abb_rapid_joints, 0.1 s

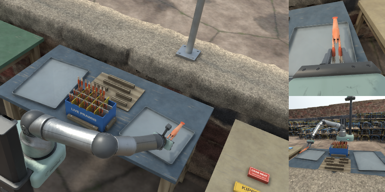R joints 98 70 54 96 -29 9 -46, 469 -491 89, 74 -8 -67, -11 -99 0, 33. Torso joints 582. Base. Camera -639 -761 1401, 69 27 -67, 45 -88 11
MoveAbsJ [97.6,70.5,54.2,96.3,-29.1,8.7,-46.0], vmax, fine, tool0;
g_MoveTo 32.7;
Set_torso [582.2];
Set_base [0.0,0.0,0.0];

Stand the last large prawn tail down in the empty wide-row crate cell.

MoveAbsJ [90.9,57.8,48.5,100.5,-25.2,11.8,-38.3], vmax, fine, tool0;
g_MoveTo 26.9;
Set_base [0.0,0.1,0.0];
